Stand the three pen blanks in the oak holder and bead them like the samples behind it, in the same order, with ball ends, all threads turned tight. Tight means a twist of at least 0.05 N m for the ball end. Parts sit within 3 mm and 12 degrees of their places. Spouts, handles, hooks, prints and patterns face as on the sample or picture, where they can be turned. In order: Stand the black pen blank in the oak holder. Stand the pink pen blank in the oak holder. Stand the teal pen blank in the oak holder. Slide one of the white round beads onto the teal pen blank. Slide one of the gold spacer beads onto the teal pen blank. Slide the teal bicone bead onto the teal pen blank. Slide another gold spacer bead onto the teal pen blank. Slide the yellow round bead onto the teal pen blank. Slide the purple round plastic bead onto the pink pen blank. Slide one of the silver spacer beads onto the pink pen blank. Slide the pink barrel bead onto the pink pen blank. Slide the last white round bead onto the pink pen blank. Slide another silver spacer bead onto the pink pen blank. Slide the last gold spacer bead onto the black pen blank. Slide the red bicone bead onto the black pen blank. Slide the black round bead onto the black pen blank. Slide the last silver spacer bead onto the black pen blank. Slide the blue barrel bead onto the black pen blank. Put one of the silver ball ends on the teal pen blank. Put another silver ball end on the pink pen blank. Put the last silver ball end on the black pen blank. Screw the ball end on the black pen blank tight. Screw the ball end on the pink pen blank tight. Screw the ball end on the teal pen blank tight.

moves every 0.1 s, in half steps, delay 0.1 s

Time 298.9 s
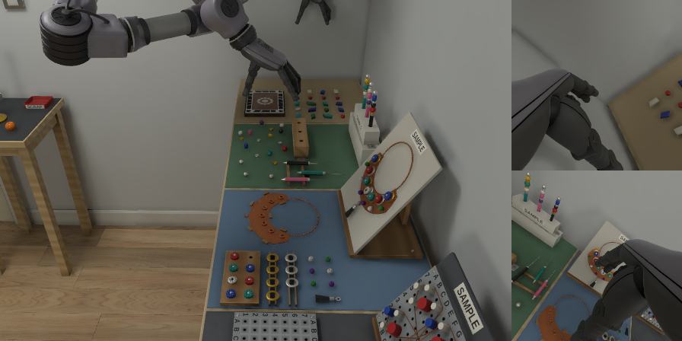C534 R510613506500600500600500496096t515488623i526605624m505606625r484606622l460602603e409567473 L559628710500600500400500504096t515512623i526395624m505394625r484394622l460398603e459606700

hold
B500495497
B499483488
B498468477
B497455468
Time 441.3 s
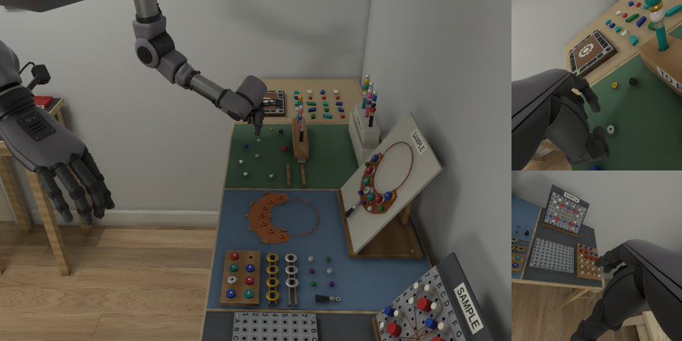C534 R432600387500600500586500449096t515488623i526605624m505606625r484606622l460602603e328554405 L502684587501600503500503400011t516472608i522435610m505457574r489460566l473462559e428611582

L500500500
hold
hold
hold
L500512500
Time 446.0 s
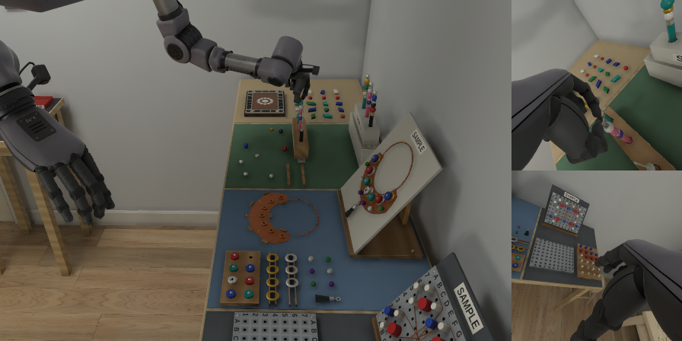C534 R432600387500600500586500449096t515488623i526605624m505606625r484606622l460602603e328554405 L537655583502600503466504406002t516467609i522444610m505456567r488459560l473461553e449607583

L500512500
L500514500
L500514500
hold
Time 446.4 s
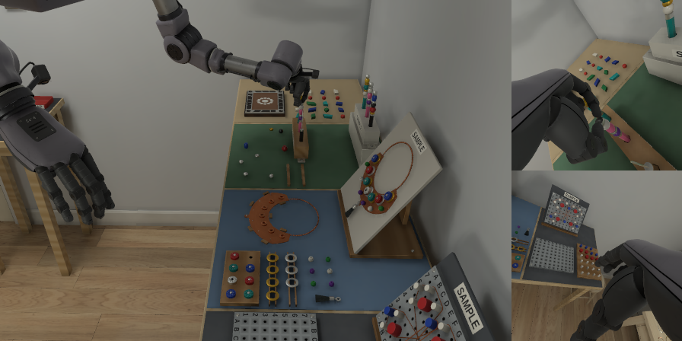C534 R432600387500600500586500449096t515488623i526605624m505606625r484606622l460602603e328554405 L537658583502600503466504406002t516467609i522444610m505456567r488459560l473461553e449608583

hold
L498502499
hold
Lt500497499i500503499
Lt500499500i500501500
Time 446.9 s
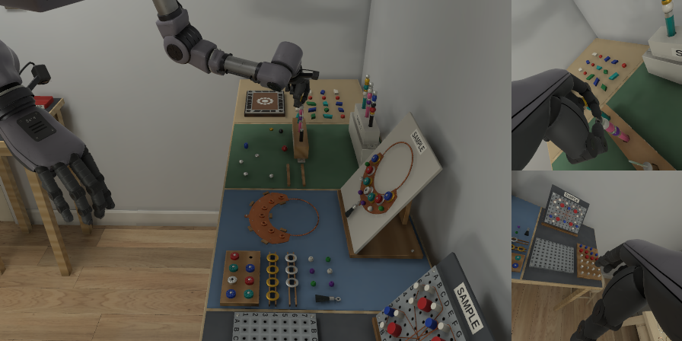C534 R432600387500600500586500449096t515488623i526605624m505606625r484606622l460602603e328554405 L537658583502600503466504406002t516467609i522444609m505456567r488459560l473461553e449608582

Lt500501500i500499500
hold
Lt500502500i500498500
hold
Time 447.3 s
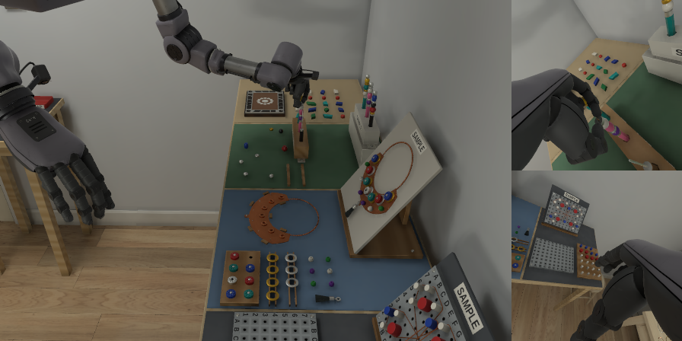C534 R432600387500600500586500449096t515488623i526605624m505606625r484606622l460602603e328554405 L537659583502600503466503406004t515468609i522443610m505456567r488459560l473461553e449608582

Lt500503500i500497500
Lt500505500i500493500m500500502r500500502l500501502
Lt500503500m500500505r500501504l500501504
Lt500501500m500500505r500501505l500501505
Lm500500504
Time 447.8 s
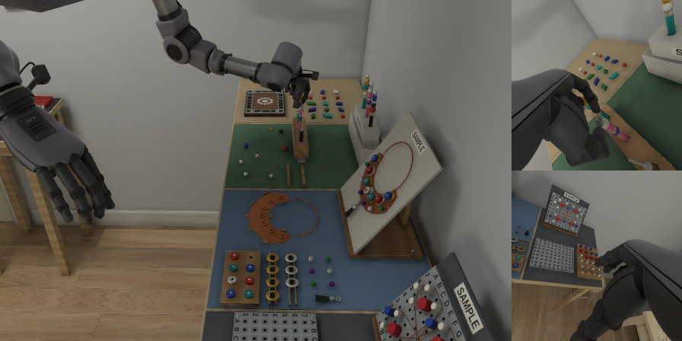C534 R432600387500600500586500449096t515488623i526605624m505606625r484606622l460602603e328554405 L537659583502600503466504406011t515472609i522436610m505457570r489460562l473462556e449608582

L500498500m500500503r500500503l500500502
Ll500500501
Ll500500501
L500498500
L500486500
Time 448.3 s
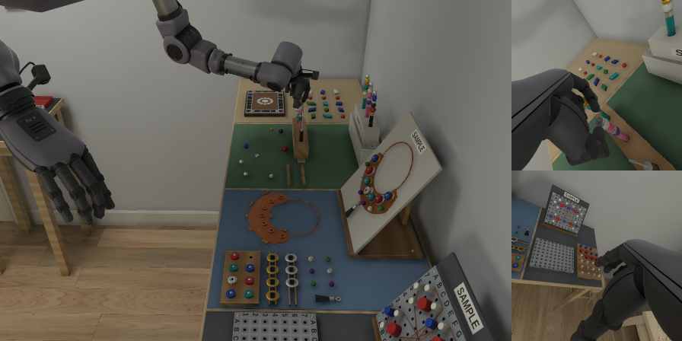C534 R432600387500600500586500449096t515488623i526605624m505606625r484606622l460602603e328554405 L537658583502600503466504406011t515472609i522435610m505457574r489460566l473462559e449608582

L499476502
L492476509
L483484517
L467508533
